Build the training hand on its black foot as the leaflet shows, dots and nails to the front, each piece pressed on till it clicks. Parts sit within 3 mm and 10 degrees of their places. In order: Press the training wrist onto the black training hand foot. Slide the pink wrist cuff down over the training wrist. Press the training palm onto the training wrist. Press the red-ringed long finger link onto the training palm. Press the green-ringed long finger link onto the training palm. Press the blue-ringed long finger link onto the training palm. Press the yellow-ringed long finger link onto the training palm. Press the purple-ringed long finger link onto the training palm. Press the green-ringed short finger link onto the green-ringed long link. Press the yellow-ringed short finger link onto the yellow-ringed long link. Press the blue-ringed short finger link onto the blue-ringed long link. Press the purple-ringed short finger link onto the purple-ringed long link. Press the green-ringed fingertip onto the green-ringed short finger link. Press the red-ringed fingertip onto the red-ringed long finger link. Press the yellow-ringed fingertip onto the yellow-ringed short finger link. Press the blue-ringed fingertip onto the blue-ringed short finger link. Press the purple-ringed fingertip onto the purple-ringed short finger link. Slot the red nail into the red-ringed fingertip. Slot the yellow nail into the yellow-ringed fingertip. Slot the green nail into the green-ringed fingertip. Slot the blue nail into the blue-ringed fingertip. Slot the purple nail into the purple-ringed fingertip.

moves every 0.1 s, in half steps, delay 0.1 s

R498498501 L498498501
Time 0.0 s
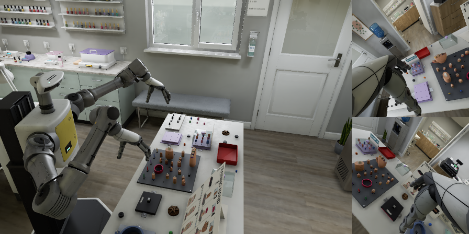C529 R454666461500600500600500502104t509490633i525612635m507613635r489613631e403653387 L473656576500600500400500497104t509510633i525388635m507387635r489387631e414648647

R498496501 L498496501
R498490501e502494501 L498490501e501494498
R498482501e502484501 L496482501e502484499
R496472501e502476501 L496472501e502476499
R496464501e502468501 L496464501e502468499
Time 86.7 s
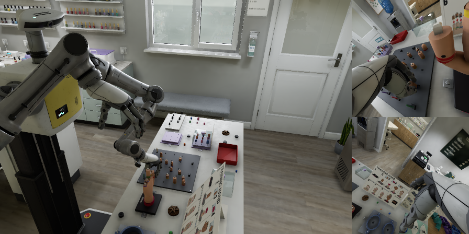C529 R460592400500600500597500476104t509490633i525612635m507613635r489613631e391579342 L471727497500600500412500453011t516465635i526441636m507435635r489457571e467641562

Lt501493498i499502499m500503499
L499496502t500495499r500500497
L499494502t500495499i499504499r500499497
L499488502m500504499
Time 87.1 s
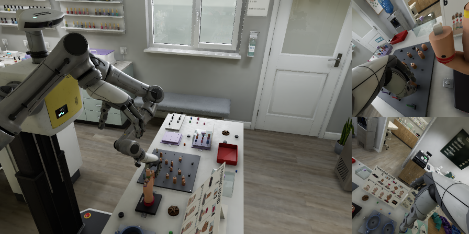C529 R460592400500600500597500476104t509490633i525612635m507613635r489613631e391579342 L471727497500600500412500453010t516464634i526441636m507436635r489456567e467640562

L499482502t500494499r500499498
L499474502m500503499r500499498
L499468502
L498472501
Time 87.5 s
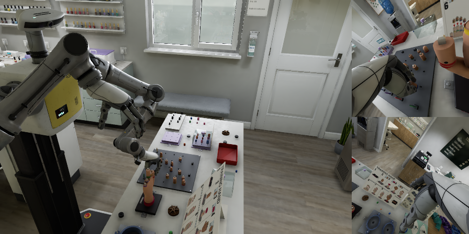C529 R460592400500600500597500476104t509490633i525612635m507613635r489613631e391579342 L471722497500600500412500453010t516464635i526441635m507436635r489455565e468639564

L498482501e508486498
L498490501
hold
hold
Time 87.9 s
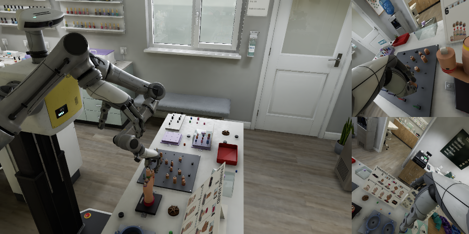C529 R460592400500600500597500476104t509490633i525612635m507613635r489613631e391579342 L471720497500600500412500453010t516464635i526441635m507436635r489455564e469637563

hold
L499492498500502500500
L498480492500508500500
L496452476500520500500
L495422460500530500500e530448480
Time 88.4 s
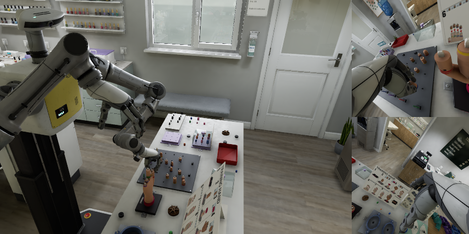C529 R460592400500600500597500476104t509490633i525612635m507613635r489613631e391579342 L471717496500600500410500456010t516464635i526441635m507436635r489455564e469636563

L496400447501538498500e536432472
L495392443502542499500t500493498e535424470
L495390441502544499500t500492497m500504498r500500499e533418470
L493390442502542499500t500491497e532412471
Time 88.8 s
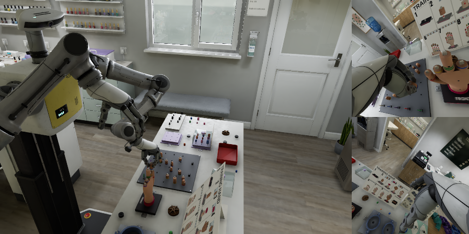C529 R460592400500600500597500476104t509490633i525612635m507613635r489613631e391579342 L470694483501600501401501486009t516464635i526441635m507436635r489455564e477619557

L493390442502542499500t500492497r500500498e526412472
L492396440502542501500t500494499i500502500m499503499r500500499e520416474
L495408433502542501500t500494499e515424469
L494426423501542502500t500494499i499503499r500500501e511432462
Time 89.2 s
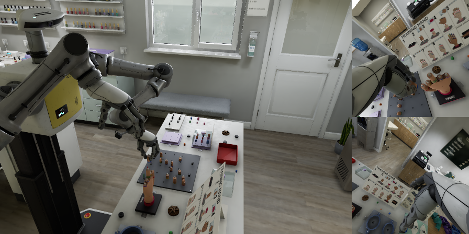C529 R460592400500600500597500476104t509490633i525612635m507613635r489613631e391579342 L469673470502600503401501517009t516464634i526441636m506436635r489455563e482602550

L493464419501538502500t500494499e504462453
L491500422500532500500t500493498m500504499e501490448
L494534448500520500500t500492498m500504498
L497552474498510501500t500492497m500505498r500500499
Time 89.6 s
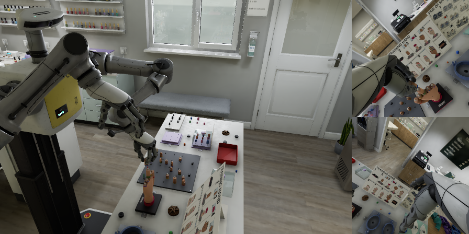C529 R460592400500600500597500476104t509490633i525612635m507613635r489613631e391579342 L468671454502600504408500539009t516463635i526441636m506436636r489455564e482598540

L498558494t499493498i499504499
L499558504t499493498r500499499
L497542505t499493498r500499499
L497522503t499494498i500502499m500503499
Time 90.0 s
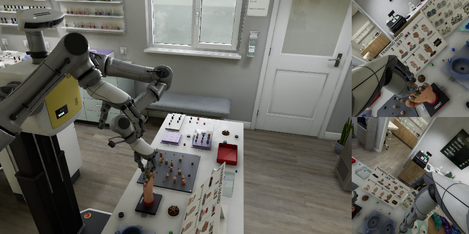C529 R460592401500600500597500476104t509490633i525612635m507613635r489613631e391579342 L468682453502600503408500540009t516464634i526441636m506436635r489454562e481607539

Lt499494498r500501501
L499502502t499494498
Lt499494499r500501502
Lt499494499
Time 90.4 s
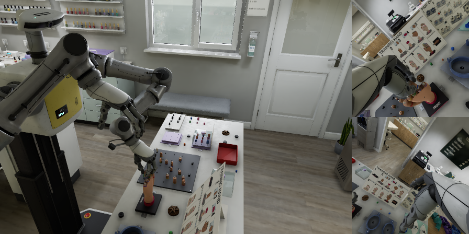C529 R460592400500600500597500476104t509490633i525612635m507613635r489613631e391579342 L468683453502600503408500540009t516464634i526441636m506436636r489455563e481608539

Lt499494499
Lt499494498
Lt499494498
Lt499494498
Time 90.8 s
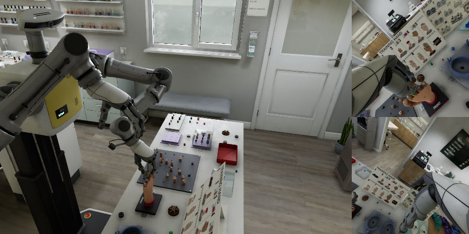C529 R460592400500600500597500476104t509490633i525612635m507613635r489613631e391579342 L468683453502600503408500540009t516464635i526441636m506436636r489455564e481608539

Lt498495498
Lt498495498
Lt498495498
Lt498494499
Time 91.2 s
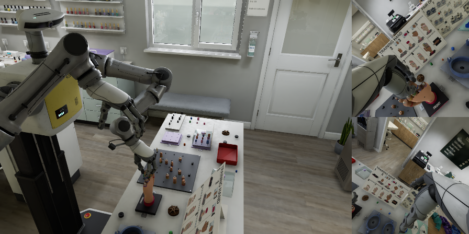C529 R460592400500600500597500476104t509490633i525612635m507613635r489613631e391579342 L468683453502600503408500540009t516464634i526441636m506436636r489455564e481608539

L499500502499502498500t498494499
L497502503499502496500t498494499
L496506501499502496500t498494498e499502496
L494512502497502495500t498494498e499504496
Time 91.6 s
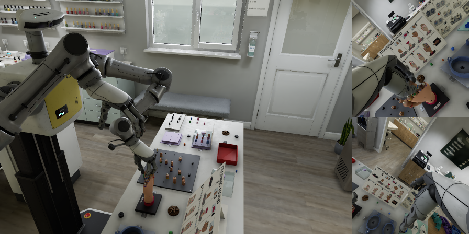C529 R460592400500600500597500476104t509490633i525612635m507613635r489613631e391579342 L468684453504600503409502541009t516464634i526441636m506436636r489455564e481609539

L497514503t498495498e498510499
L497514503t498495498
L499508502t498495498
L499506502t498494499
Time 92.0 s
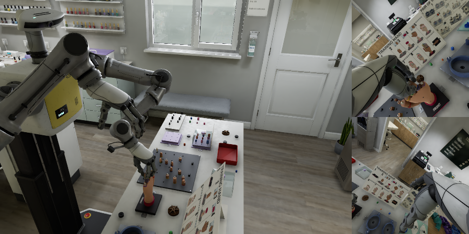C529 R460592400500600500597500476104t509490633i525612635m507613635r489613631e391579342 L467687453505600501409504541009t516464634i526441636m506436636r489455564e480610539

Lt498494499
Lt498494499
Lt498494498m500504498
Lt498495498
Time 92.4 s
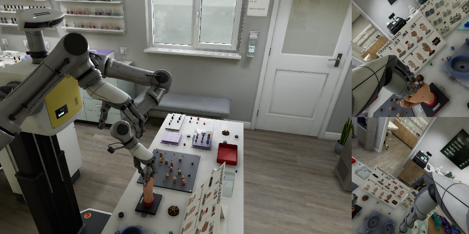C529 R460592400500600500597500476104t509490633i525612635m507613635r489613631e391579342 L467687453505600501409504541009t516464634i526441636m506436636r489455564e480611539

Lt498493498i499503499
Lt499488496i499505498m500507497
Lt499483495i498507497m500508496r500499498
L499500502t499483495
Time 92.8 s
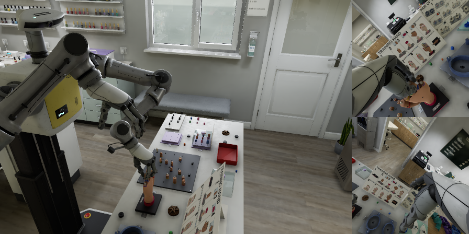C529 R460592400500600500597500476104t509490633i525612635m507613635r489613631e391579342 L468687453505600501409504541008t516463634i526442635m507436635r489455564e480611539

L499504502t499484495i498506498m500509496r500499497
L499508502t499485495
L499512502t499483495
L499514502t499481493i498508497m499510495
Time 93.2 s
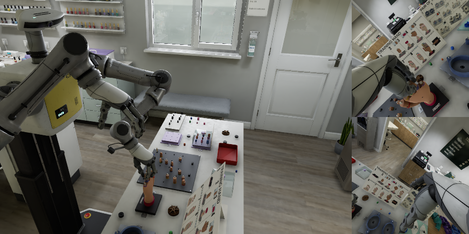C529 R460592400500600500597500476104t509490633i525612635m507613635r489613631e391579342 L468688453505600501409505541007t516463634i526442635m507437635r489454561e480611539

L499516504t499479492m499511495
Lt499478492i498509497r500499499
Lt499478492m499512495
Lt499479492
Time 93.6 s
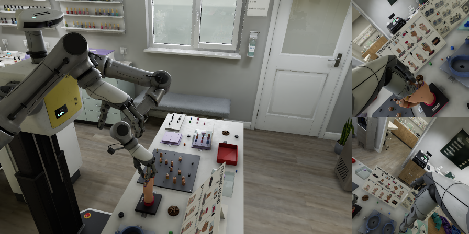C529 R460592400500600500597500476104t509490633i525612635m507613635r489613631e391579342 L467688453506600501409505541006t516462634i526443635m507437634r489453560e480612539

Lt499479492
Lt499479492
L499506504t499479492i498507497
L499502504t499479493
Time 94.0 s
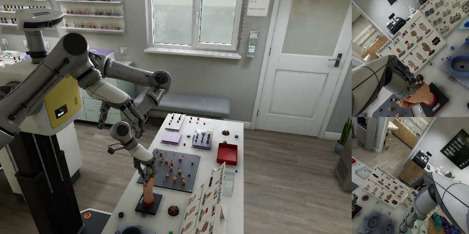C529 R460592400500600500597500476104t509490633i525612635m507613635r489613631e391579342 L467688453505600501409504541006t517462634i526443635m506437634r489453560e480612539

L499496504t498479492
L499492504t498479492
L499492502500500500500t498479492
Lt498479492
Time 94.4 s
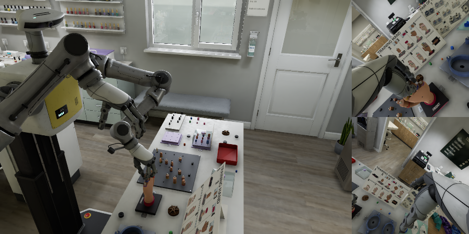C529 R460592400500600500597500476104t509490633i525612635m507613635r489613631e391579342 L467688453505600502409504541006t516462634i525443635m506436635r489453560e480612539

Lt498479492
Lt498479492
Lt498484494i499506497m500509496
Lt499494499i500502500m500503499
L499496502t500501500i500499500m500499500
hold
L499500504i499499500
Lt500500499i500499500m500499500
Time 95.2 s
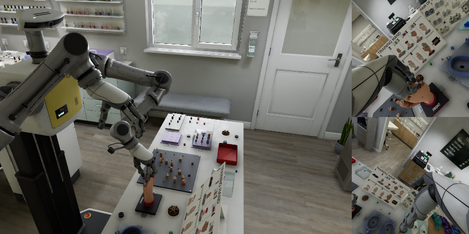C529 R460592400500600500597500476104t509490633i525612635m507613635r489613631e391579342 L467688453505600501409504541010t516464634i526442635m506435635r489453560e480612539

L499502504t500502500i500497500m500497500
L499500502t499506500i500490500m500493500r500502503
L499498502t499507500i501486499r500503507
L499492502t499504500i500489500m501497500r500503507
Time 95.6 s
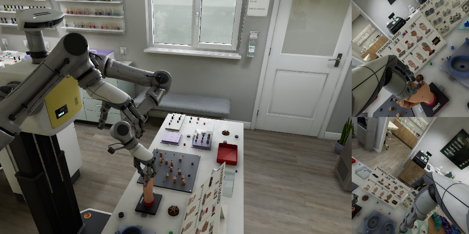C529 R460592400500600500597500476104t509490633i525612635m507613635r489613631e391579342 L468688453505600502409504541019t516468634i526435635m506430635r489454562e480612539

L497484503t500500501i500496500m501501500r500502507
L497462503t500498500r500500505e506470498
L499442502500502500500t500497500i499500500m500501500r500500504e509454502
L502436506500508500500t500499500i500501500e509446512
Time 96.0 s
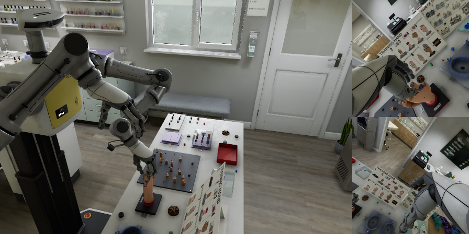C529 R460592400500600500597500476104t509490633i525612635m507613635r489613631e391579342 L468683453505600501409504541024t515470634i526429635m507430635r489457570e481609539

L506446513502516499500
L514472521502532501500t500501500
L522502529503548503500
L531530537501562504500e497480590
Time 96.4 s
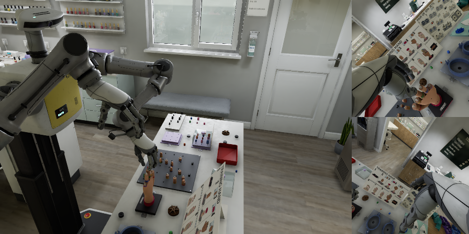C529 R460592400500600500597500476104t509490633i525612635m507613635r489613631e391579342 L470675456505600502420503560024t515469634i526429635m507430635r489457571e482598549

L534544543501570504500e493482589
L535550545501574504500e490484579
L534550543501576504500e491480558
L532552543501576504500e496470530
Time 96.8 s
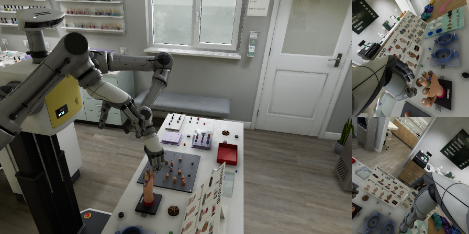C529 R460592400500600500597500476104t509490633i525612635m507613635r489613631e391579342 L477685464504600502460500592024t515470634i526429635m507430635r489457572e481594564

L534552543501576504500e503462503
L534552543499574504500e505458474
L537550544499574504500
L537550544501576504500
